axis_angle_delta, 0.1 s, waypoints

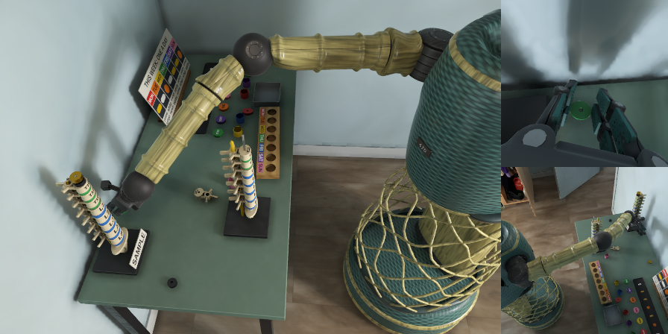R 1079 -255 65, 46 -45 -77, -69 -72 0, 37. Base. Camera 800 554 1063, -13 -63 -77, -96 28 -7

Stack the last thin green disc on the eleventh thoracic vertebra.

position: -7.4 1.4 12.3; rotation: -0.03 0.05 1.00 5.5; gripper: 2.7
base: 0.0 0.0 0.0
